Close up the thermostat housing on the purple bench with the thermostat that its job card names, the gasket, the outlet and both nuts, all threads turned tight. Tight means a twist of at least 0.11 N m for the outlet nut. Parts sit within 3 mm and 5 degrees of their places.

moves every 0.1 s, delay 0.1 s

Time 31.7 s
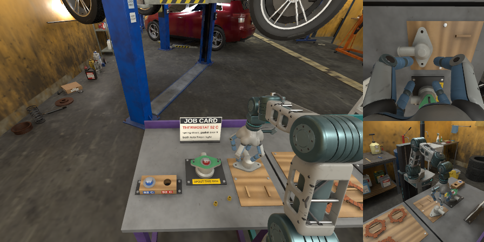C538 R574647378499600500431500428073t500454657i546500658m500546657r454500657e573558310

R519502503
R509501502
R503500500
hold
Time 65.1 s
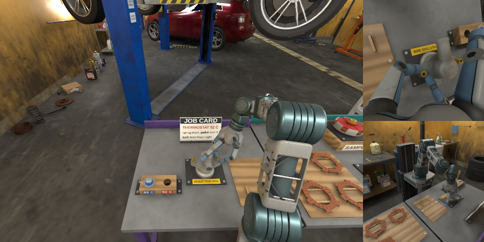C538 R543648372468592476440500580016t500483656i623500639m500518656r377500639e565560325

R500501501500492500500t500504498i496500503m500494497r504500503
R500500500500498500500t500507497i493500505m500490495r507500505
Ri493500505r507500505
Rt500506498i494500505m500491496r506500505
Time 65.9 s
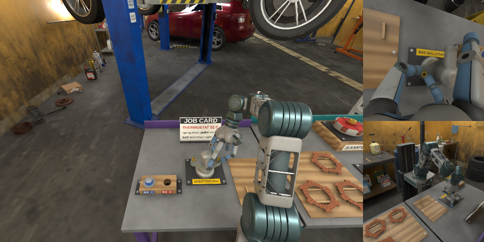C538 R543649372478591466416500554014t500484656i619500643m500517655r381500643e564563332

Rt500512493i495500504m500481490r505500504
R500500500i493500505m500484491r507500505
Rt500510495i493500505r507500505
Ri493500505r507500505
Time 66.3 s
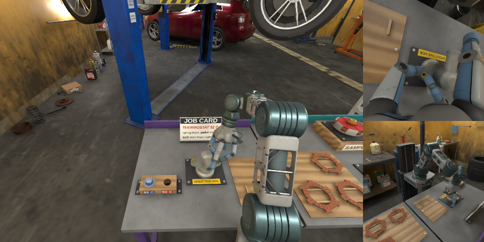C538 R543649372480591464412500548008t500486655i615500645m500513654r385500645e563564333

Rt500505498i493500505m500491496r507500505
Rt500502500i493500505m500497499r507500505
R501499500500515500500i493500504r507500504
R502500499500537500500t500503499i494500503m500495498r506500503
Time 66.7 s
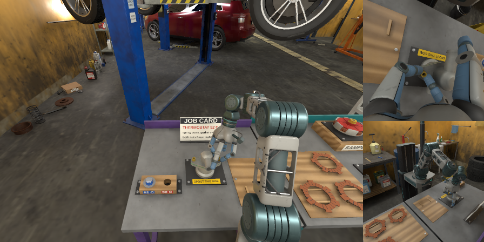C538 R543649372480591465413500550010t500485656i607500651m500514655r393500651e563564333

R502500497502552497500t500504498
R500499496504557492500t500506497i495500502m500493496r505500502
R499499496504557489500t500507497i495500502m500490495r505500502
R499499497502556489500t500508496i496500502m500488493r504500502
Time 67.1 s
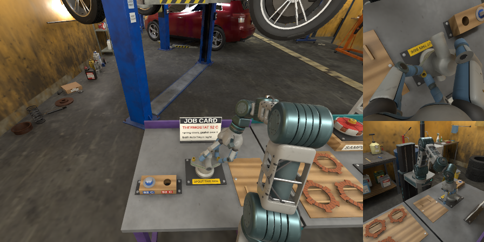C538 R543649372469594490471501596009t500486656i601500654m500514655r399500654e563557320

R499499497501556494500t500509495m500486492e486491458
R500500497502556502500t500509495m500485491
R500500497504556507500t500504498m500493496
R499500497505557507500t500499500i501500499m500501500r499500499
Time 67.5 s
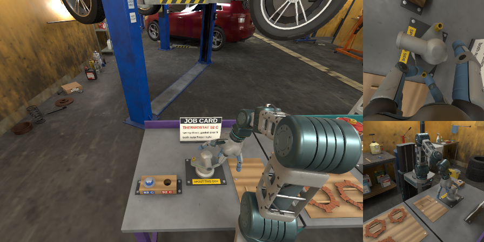C538 R543649372475595516551499586008t500486655i598500656m500514655r402500656e557553301

R499499497505543505500t500497500m500503500
hold
R501500501499490499500
R501500503495463496500
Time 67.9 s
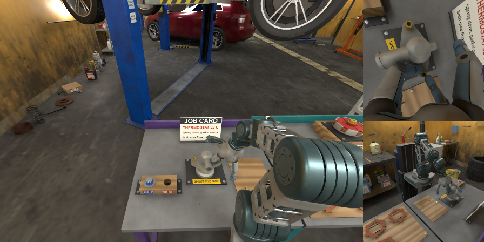C538 R543649371480593532584500554014t500484655i599500655m500517655r401500655e552554288

R501500503494447493500
R500500503495443492500t500497501i512500494m500502501r488500494
R499500503497443496500t500496502i517500490m500503502r483500490
R500500503499443503500m500504502
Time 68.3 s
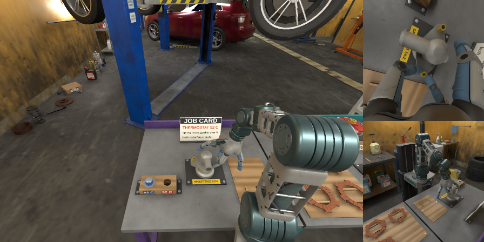C538 R543649372475597507526499597016t500482656i604500652m500517655r395500652e557553302

R502501503498443509500t500498501i513500491r487500491
R501501503496443513500t500500501i511500491m500501501r489500491
R499501504495444510500t500504500m500497501
R499502503497444505500t500505500
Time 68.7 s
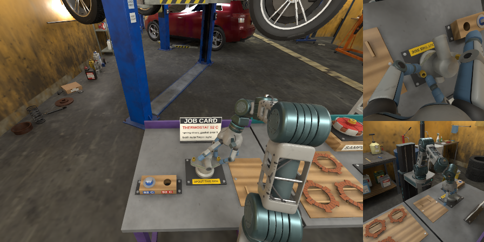C538 R543649372468592478445501584022t500480658i621500641m500520657r379500641e564558322

R498501501499458501500t500505500m500496500
R497501500500480500500t500505500m500496500
Rt500505500m500502501
Rt500504498m500497499
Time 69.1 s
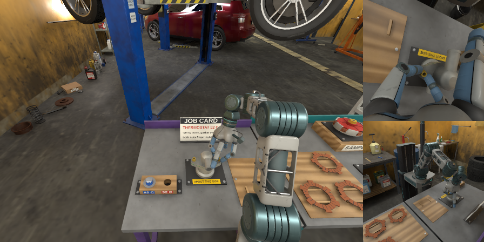C538 R543649373480591464412500547012t500485658i624500639m500516657r376500639e563564334

R500501499500516500500t500508494i497500502m500487493r503500502
R500501498500538499500t500513492i494500505m500479488r506500505
R501500497502553497500t500514492i493500506m500480488r507500506
R500499496504558492500i493500505r507500505
